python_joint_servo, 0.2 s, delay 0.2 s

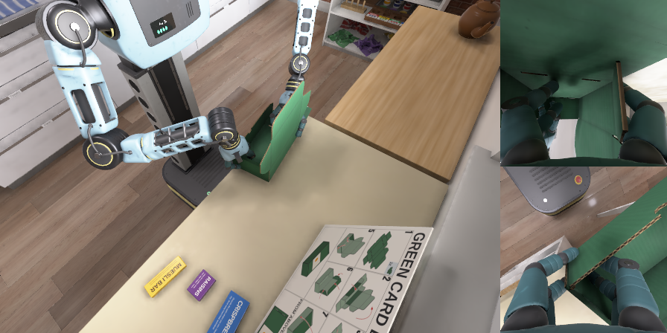R joints 20 28 -43 108 43 -94 -12, 388 -89 766, -1 20 -98, 49 86 17, 5, tips 20 -14 128, 19 7 127, -19 11 127, -19 -14 128. L joints 79 53 -127 104 -16 4 -9, 439 101 768, 29 -70 -65, 92 39 -1, 74, tips 19 49 130, 19 -42 129, -19 -40 131, -19 44 131. Torso joints 682. Base. Camera 718 -396 1443, -36 39 -85, 78 62 -5
right.servo_j([0.344, 0.483, -0.753, 1.890, 0.745, -1.638, -0.215])
right.gripper.move(0.005)
right.move_thumb(0.020, -0.014, 0.128)
right.move_index(0.019, 0.007, 0.127)
right.move_middle(-0.019, 0.011, 0.127)
right.move_ring(-0.019, -0.014, 0.128)
left.servo_j([1.384, 0.918, -2.214, 1.823, -0.279, 0.062, -0.152])
left.gripper.move(0.074)
left.move_thumb(0.019, 0.049, 0.130)
left.move_index(0.019, -0.042, 0.129)
left.move_middle(-0.019, -0.040, 0.131)
left.move_ring(-0.019, 0.044, 0.131)
torso.move(0.682)
base.move(0.000, 0.000, 0.000)

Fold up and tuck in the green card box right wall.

right.servo_j([0.337, 0.487, -0.735, 1.886, 0.767, -1.629, -0.221])
right.gripper.move(0.000)
right.move_thumb(0.018, 0.005, 0.119)
right.move_index(0.019, -0.018, 0.109)
right.move_middle(-0.019, -0.018, 0.109)
right.move_ring(-0.019, 0.015, 0.111)
left.servo_j([1.341, 0.912, -2.193, 1.820, -0.303, 0.024, -0.184])
left.gripper.move(0.072)
left.move_thumb(0.019, 0.045, 0.132)
left.move_index(0.019, -0.042, 0.132)
left.move_ring(-0.019, 0.041, 0.131)
torso.move(0.681)
base.move(0.000, 0.000, -0.001)
